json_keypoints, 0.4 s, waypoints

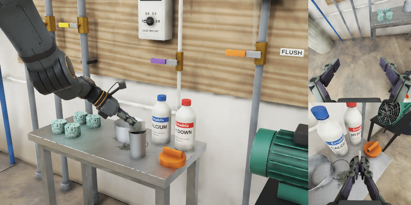R 480 -550 129, -3 -77 -64, -100 3 0, 5. L 438 267 226, 73 -40 -56, -59 -78 -22, 106. Camera -562 -393 543, 93 -20 -30, -21 -98 0
{"right": {"points": [483.4, -457.9, 206.2, 492.6, -550.3, 129.1, 468.0, -549.5, 129.2]}, "left": {"points": [350.2, 314.1, 292.9, 401.1, 217.5, 212.5, 475.0, 315.8, 240.0]}}

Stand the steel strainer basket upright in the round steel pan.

{"right": {"points": [472.3, -461.5, 283.6, 505.4, -547.5, 206.1, 485.8, -552.7, 206.1]}, "left": {"points": [349.9, 314.0, 292.9, 400.8, 217.5, 212.6, 474.7, 315.8, 240.2]}}
